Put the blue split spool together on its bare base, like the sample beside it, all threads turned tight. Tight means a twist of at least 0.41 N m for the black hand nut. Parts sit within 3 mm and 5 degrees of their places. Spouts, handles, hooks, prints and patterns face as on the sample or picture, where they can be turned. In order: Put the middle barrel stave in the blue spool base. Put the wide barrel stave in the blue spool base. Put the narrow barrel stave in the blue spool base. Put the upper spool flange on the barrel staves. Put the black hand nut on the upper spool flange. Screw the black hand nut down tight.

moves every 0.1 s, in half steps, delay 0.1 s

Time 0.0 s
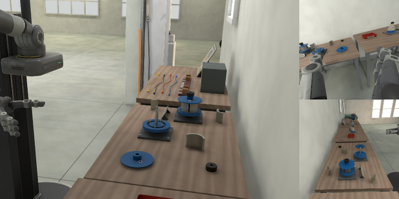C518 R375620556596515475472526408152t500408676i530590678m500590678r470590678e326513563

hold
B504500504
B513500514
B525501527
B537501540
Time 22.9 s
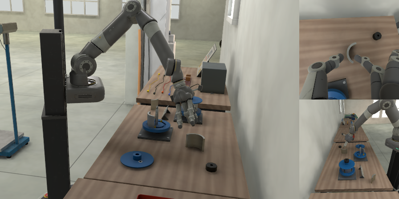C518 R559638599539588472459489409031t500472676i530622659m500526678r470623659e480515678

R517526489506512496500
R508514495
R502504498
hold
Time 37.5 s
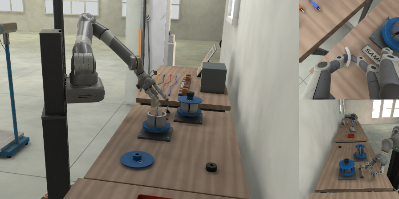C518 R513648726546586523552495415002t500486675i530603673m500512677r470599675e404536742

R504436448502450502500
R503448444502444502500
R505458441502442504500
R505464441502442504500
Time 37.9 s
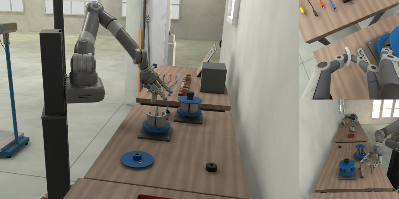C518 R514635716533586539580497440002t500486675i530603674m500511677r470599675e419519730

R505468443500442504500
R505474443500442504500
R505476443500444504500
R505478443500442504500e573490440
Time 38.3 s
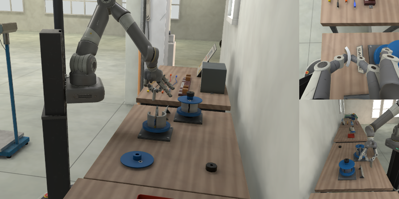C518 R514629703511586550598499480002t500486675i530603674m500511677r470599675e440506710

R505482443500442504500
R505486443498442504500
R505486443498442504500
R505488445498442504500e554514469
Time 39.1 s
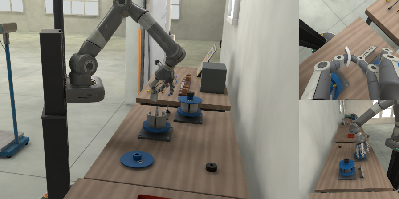C518 R515623678466586538577503564002t500486675i530603674m500512677r470599675e465508691

R504500448496442502500
R502502448496442502500
R501504446496444500500
R501506444496444500500
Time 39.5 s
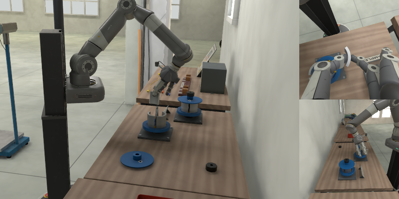C518 R515623666452586517542505591002t500486675i530603674m500512677r470599675e471510687

R501512444496444500500e510510503
R503524444496450500500e515514507
R503536444496462500500e518516504
R502544458498478500500e522520502
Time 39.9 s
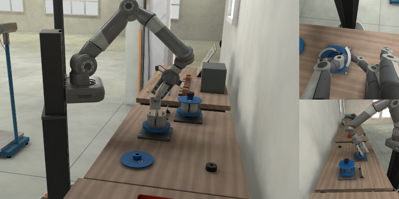C518 R515627652449586495504508600002t500486675i530603674m500512677r470599675e474512687

R500546476e522522502
R501534488e516516503
R501522492
hold
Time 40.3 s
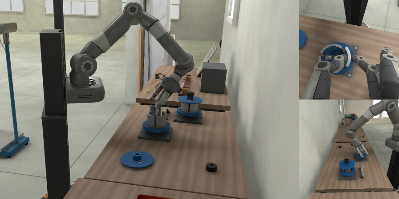C518 R515636647449586492498508600002t500486675i530603674m500512677r470599675e479517687

R500502500
hold
hold
hold
R500502498500500498500
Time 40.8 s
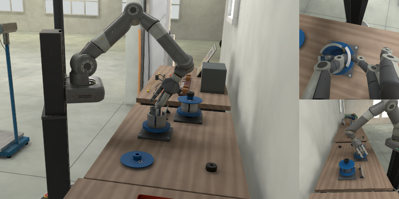C518 R515637647449586492498508600002t500486675i530603674m500512677r470599675e480518687

R502504498498500498500
R502508498
R500510500
R500510500
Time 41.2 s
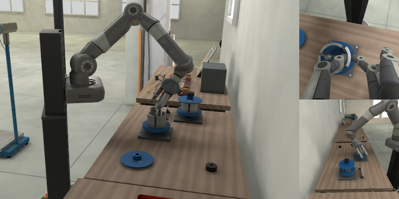C518 R516638646450586491498509600002t500486675i530603674m500512677r470599675e480518687

R500510500
R500510500
R500510500
R500510500
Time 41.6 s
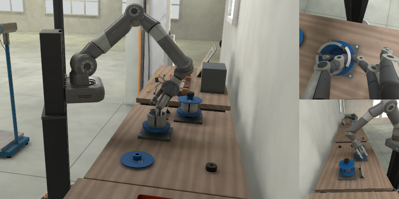C518 R516641646450586491498509600002t500486675i530603674m500512677r470599675e481519688

R500508500
R500504500
hold
hold
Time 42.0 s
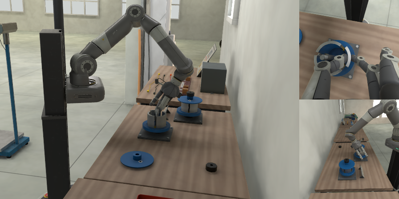C518 R516642646450586491498509600002t500486675i530603674m500512677r470599675e482520688

Rt500509496i500503498m500486494
Rt500499500i500501500m500499500
R500498502t500498500m500501500
R500496502t500498500m500502500
R498494502t500497500i500500501m500503500
R498490500t500497500m500504500r500502499
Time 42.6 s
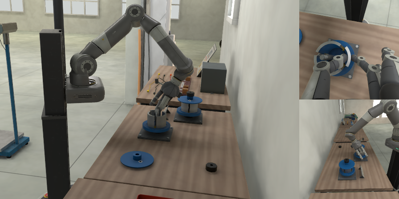C518 R516642647450586491498509600007t500483676i530603673m500514678r470599675e482520688

R500484500i500504498r500505497
R500482500t500498500i500512492r500514491
R500480500t500498500i500511492m500502500r500519488
R500478500i500514489r500515489
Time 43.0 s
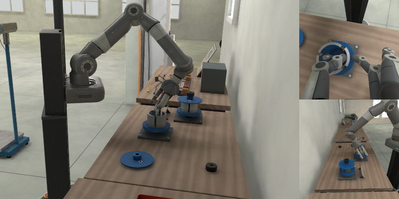C518 R516639647450586491498509600014t500480676i530607671m500517678r470604672e480518687

R500474500r500511491
R500472500t500496500i500509493m500504500r500507494e486488503
R500464496498502498500t500487500m500513500r500505496e482484502
R501460486496504494500t500481500i500505496m500519500r500503498e478478496
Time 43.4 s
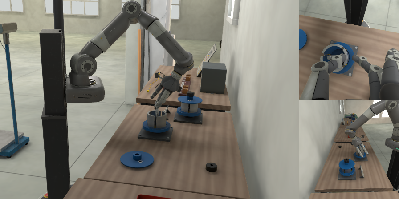C518 R516633647450586491498509600018t500479676i530616664m500519678r470621660e477515687

R507478469489518483500i500505496m500515500r500502499e476478496
R514500455481532469500i500505495e474482504
R517510440477538464500t500489501
R516512432479540464500t500483504i500504496
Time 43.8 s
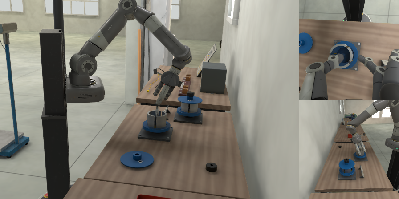C518 R518628642461592490513516598041t500473673i530621660m500537678r470624657e471511687

R514514427481540463500t500475506i500503497
R510516431485544461500t500480505i500503497r500502498
R511504445489544461500t500496501
R510502449491544463500t500503500i500503497e484488499
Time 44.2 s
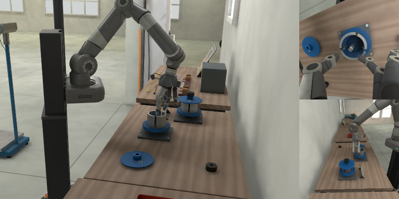C518 R522631628483597485549521585058t500457676i530620661m500538678r470623658e467508687

R509502445493546462500t500504499i500503497e486492499
R507502445495546464500i500503497
R503500446497546466500i500503497
R501500446499548466500t500501500i500503497
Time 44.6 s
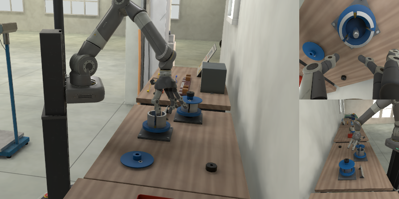C518 R524631616505598482579508561056t500459676i530618663m500538678r470623659e464505686

R499500446503548466500
R495500446505548467500i500505496
R493500446509548467500i500506495
R492500449511548469500i500506495e488482451
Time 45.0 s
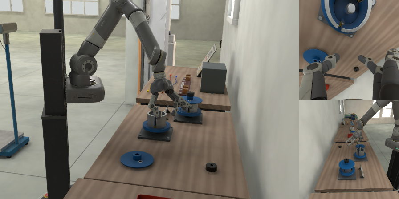C518 R525631604522595479595485528055t500460676i530616664m500538678r470623659e462502679

R488500449512548471500i500505496
R486500453514548473500i500505496
R484500451518548474500i500504496
R482502451520548474500
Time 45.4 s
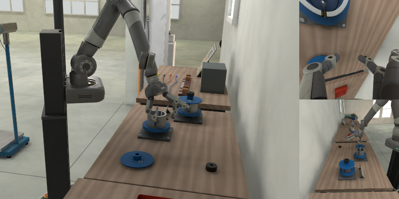C518 R522631593535591477592462489055t500460676i530622659m500538678r470623659e460499667

R478504456522548476500i500503497e503498462
R476504456522546478500i500503497
R474508456522546480500
R470510456525548482500
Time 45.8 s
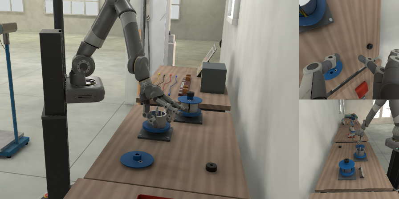C518 R518632583543588478572452451055t500460676i530621660m500538678r470623659e460498658

R468512459527548484500i500503497
R467512461527548486500
R465516461527550488500i500503497
R463518463527550490500i500503497
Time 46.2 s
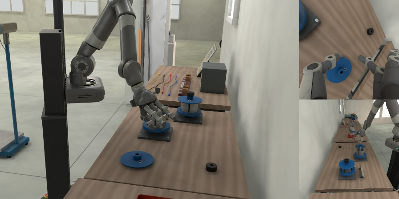C518 R511634573546586478541458419055t500460676i530619662m500538678r470623659e464500652

R461522465527548492500i500503497
R459524465530548493500i500503497
R457530468528550496500i500503497
R455534470526550500500
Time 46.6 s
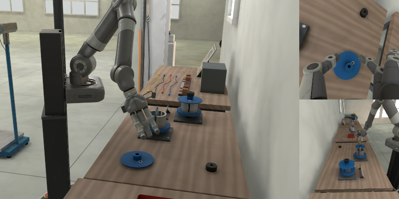C518 R502639565544588480504476403055t500460676i530617664m500538678r470623659e470505645

R458536473524546502500i500505496
R462538477520538502500i500506495
R474536482512524501500i500505496
R487528487506512501500i500505496
